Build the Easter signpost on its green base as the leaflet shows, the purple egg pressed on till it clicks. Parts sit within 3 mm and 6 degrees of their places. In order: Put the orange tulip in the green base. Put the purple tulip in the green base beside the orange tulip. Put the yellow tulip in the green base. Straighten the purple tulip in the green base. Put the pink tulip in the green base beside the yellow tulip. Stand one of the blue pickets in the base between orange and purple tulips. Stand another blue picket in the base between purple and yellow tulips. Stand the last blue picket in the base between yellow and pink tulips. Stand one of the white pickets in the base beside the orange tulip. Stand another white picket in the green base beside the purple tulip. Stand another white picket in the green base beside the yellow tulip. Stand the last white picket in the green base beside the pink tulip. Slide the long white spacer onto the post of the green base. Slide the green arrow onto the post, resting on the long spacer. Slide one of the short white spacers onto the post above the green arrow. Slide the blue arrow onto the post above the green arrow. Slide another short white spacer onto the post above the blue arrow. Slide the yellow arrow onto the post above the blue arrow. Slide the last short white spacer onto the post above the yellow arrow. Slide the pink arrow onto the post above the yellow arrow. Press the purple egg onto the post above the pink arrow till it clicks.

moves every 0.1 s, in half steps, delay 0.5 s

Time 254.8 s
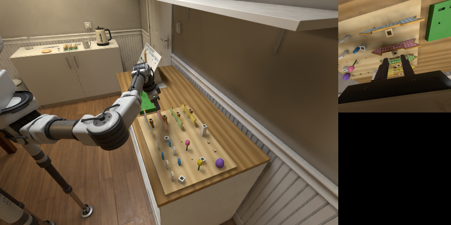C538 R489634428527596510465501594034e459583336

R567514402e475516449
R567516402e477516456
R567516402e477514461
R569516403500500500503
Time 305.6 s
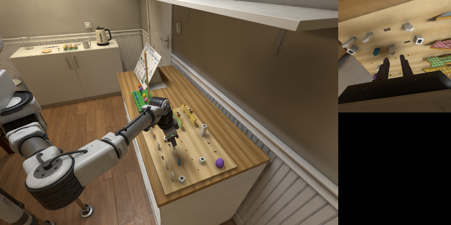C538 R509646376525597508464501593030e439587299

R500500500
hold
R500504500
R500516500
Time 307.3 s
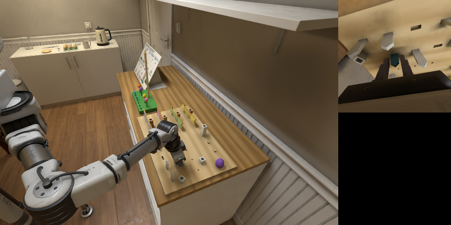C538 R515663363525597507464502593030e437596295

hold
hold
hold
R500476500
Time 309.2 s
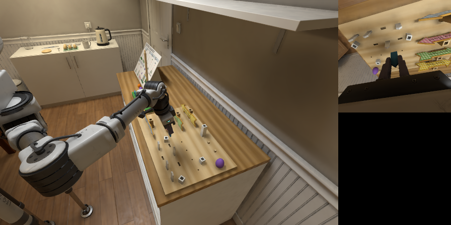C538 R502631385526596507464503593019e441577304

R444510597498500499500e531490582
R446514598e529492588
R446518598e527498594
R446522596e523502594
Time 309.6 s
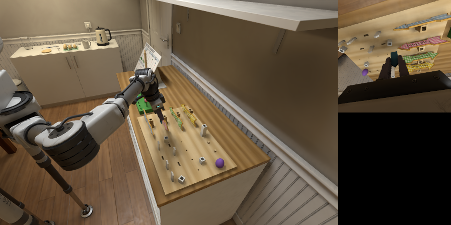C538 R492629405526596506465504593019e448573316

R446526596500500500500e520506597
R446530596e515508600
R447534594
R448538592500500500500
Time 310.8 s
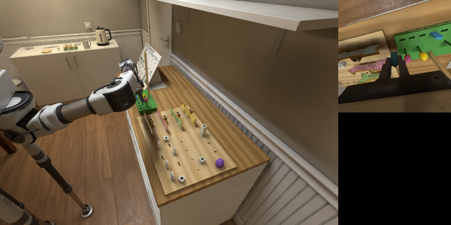C538 R461643464527596504465506593019e459576372

R500500500
hold
hold
R500506500
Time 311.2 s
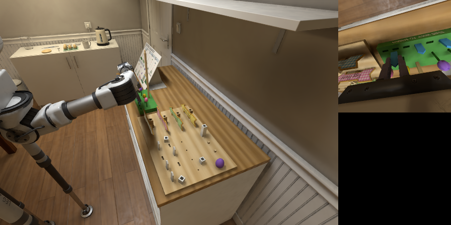C538 R454653476528596504465506593019e457581386

R502512501
R502516501
R502514501
R500512500504500501500
R501516498505500504500
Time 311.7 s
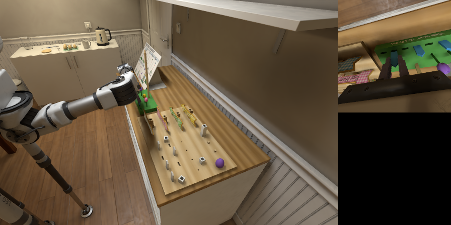C538 R454654476528596504465506593019e457582387

R501520498505500504500
R503524499505500504500
hold
R502524501
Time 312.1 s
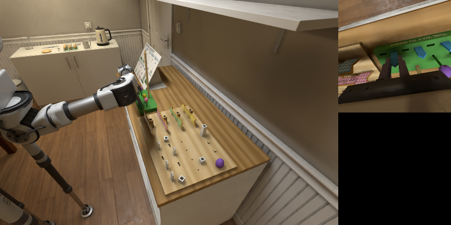C538 R454656476528596504465506593019e457583387

hold
hold
hold
hold
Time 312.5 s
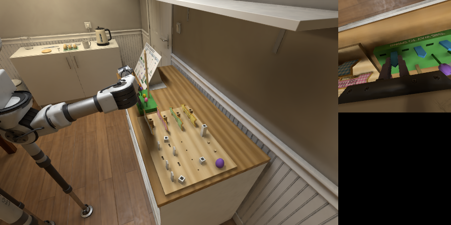C538 R454656476526596509465501594019e458584385

hold
R500500500500498500510
R500500500500500500508
R500500500500500500500
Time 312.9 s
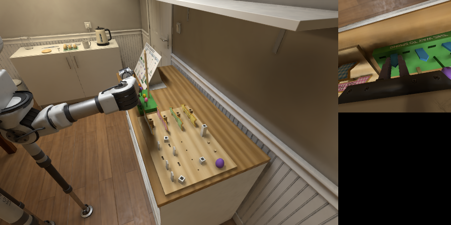C538 R454659476525596509465501594019e459586384

hold
R500500500
hold
R500488500e497488501
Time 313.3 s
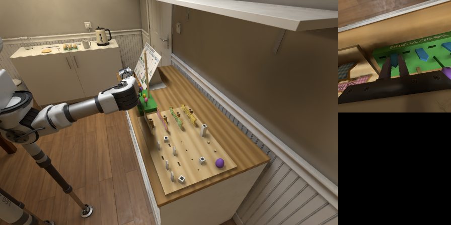C538 R454659476525596509464501593019e459586384

R500466500e495472496
R501440498
R501424496
R504412489
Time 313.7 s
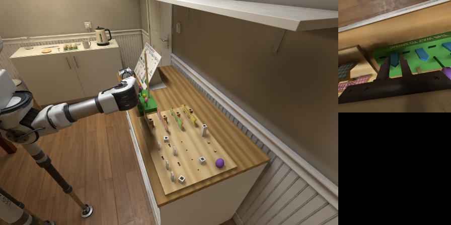C538 R454659476525596509464501593027e459586384

R506402477e494448468
R512416451
R519448420
R528484400e511484398
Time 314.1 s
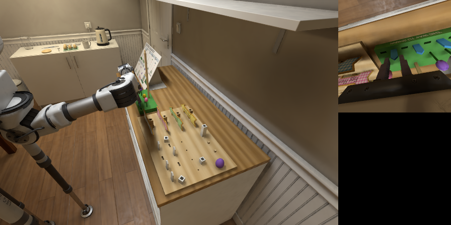C538 R454651476525596509464501593027e458582384

R537504392e507492391
R540512393498500499503e504500389
R542516394e497506389
R544516395e492508394
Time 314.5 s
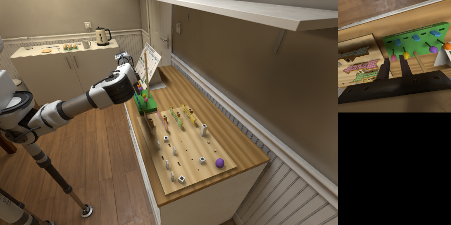C538 R456634469525596509465501594027e457573377

R546516395500500500500e485510389
R547514398e479512394
R547514398e473514398
R547516398e469518403
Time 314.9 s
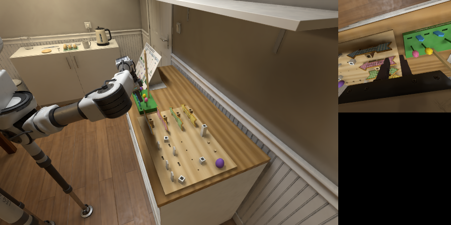C538 R462634448525596508464501593027e459571356

R550516396e463516403
R550518396e460516413
R549520398e457518416
R546524402e456520424
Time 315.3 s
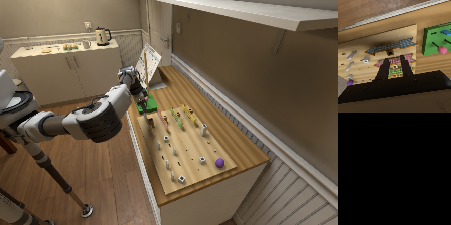C538 R471637427525596508464501593030e456573334

R545530405e458526431
R537534422498500499503e467524449
R527534446e479522468
R514526471e489516482
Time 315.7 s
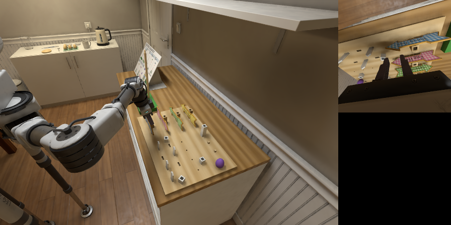C538 R481641406525597508464501593030e448576315

R506514489500500500500e496508492
hold
R500500500
hold
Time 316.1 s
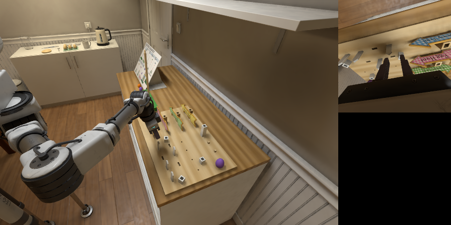C538 R489647388525597508464502593030e440581301

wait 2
R502512501
R502526501
R502538501502502501500
R500538500
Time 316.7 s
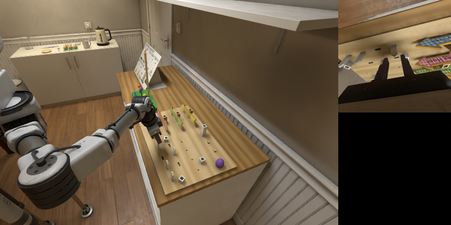C538 R490650386525597507464502593033e439583299

R500534500
R499528502
R499516502e502504501
R500506500e500498500
Re498492499
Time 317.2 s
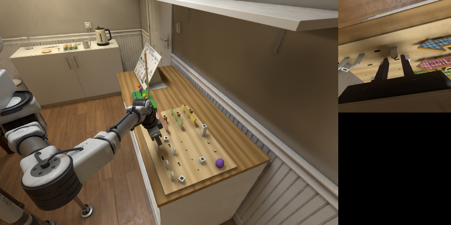C538 R490654386525597508464502593033e439586299

R500500500501500498467
hold
R500500500500500500500
hold
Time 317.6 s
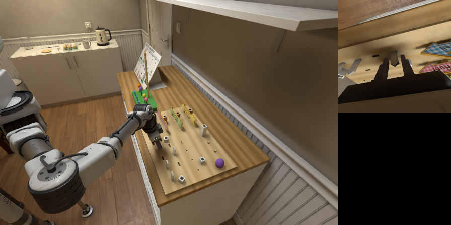C538 R490660386525597508465501594033e440589299

R500500500
hold
hold
hold
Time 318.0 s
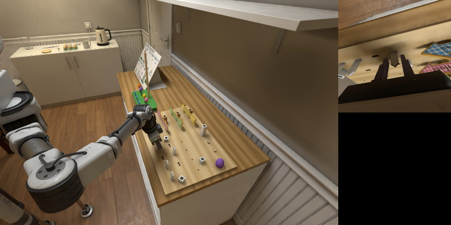C538 R490660386525596508465501594033e440588299

R500476500
R500450500
R499426502
R497418509e496458507
R490414530e504448520
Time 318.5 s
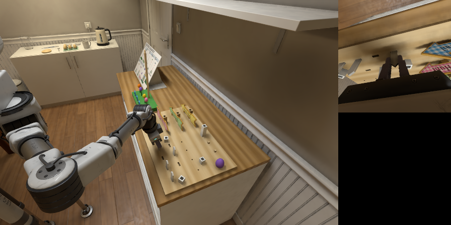C538 R490660386525596508465501594019e440588299

R481418555
R471440581
R465466598
R462486605e547478586
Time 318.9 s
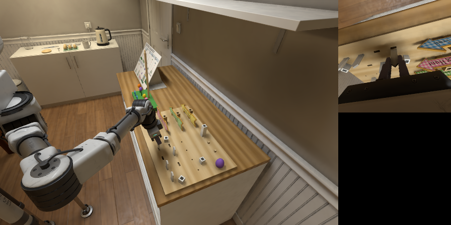C538 R490651386525596508465501594019e439585299

R462490607e545478593
R461490609500498500500e541480596
R461490609e538486601
R462490607e538508601
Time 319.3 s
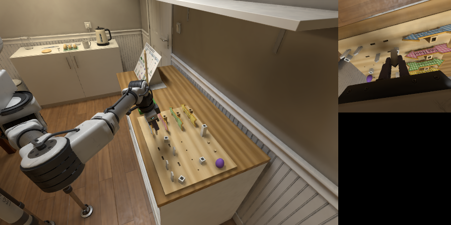C538 R487636396525596508465501594019e442576306

R462490607500500500500e537524603
R462490607
R462490607
R462490607500500500500
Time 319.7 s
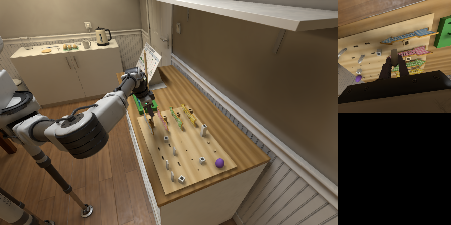C538 R479633418525596508465502594019e451571323

R462490607e500494612
R463492608e492492611
R463490610e486496609
R461490609e480500609
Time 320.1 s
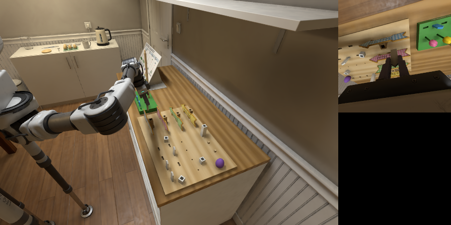C538 R472631439525596508464502593019e458574344

R462490607e474502609
R462490607500500500500e466504607
R462492607e459506609
R459494609e451508608
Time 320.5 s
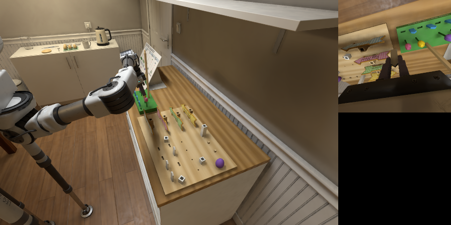C538 R465629461525596508465502593019e459573367

R456496605e445510608
R445502600499500497500e436512601
R440514591497500497500
R443542574497500495500
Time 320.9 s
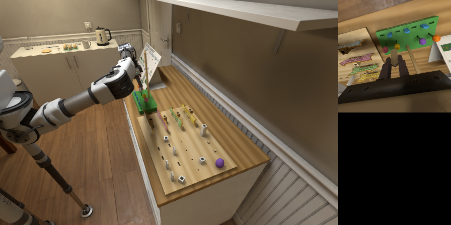C538 R457626483525596508465502594019e454573389

R456572555497500497500
R471596535499500497500e477546537
R483600520e490546522
R493584508e501540509
